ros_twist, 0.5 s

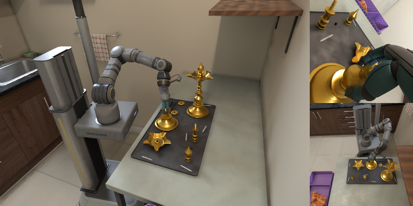R 393 -3 101, 1 -1 -100, 9 -100 1, 41, tips 12 12 105, 20 66 106, 6 66 105. Base. Camera 543 -799 660, -21 81 -54, 98 21 -6

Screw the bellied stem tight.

twist: {linear: {x: 0.000, y: 0.002, z: -0.002}, angular: {x: 0.00, y: 0.01, z: 0.95}}
gripper: {position: 0.044}
thumb: {thumb_x: -0.007, thumb_y: -0.019, thumb_z: 0.001}
index: {index_x: 0.002, index_y: 0.011, index_z: 0.002}
middle: {middle_x: 0.000, middle_y: 0.015, middle_z: 0.003}
cmd_vel: {linear: {x: 0.000, y: 0.000}, angular: {z: 0.000}}
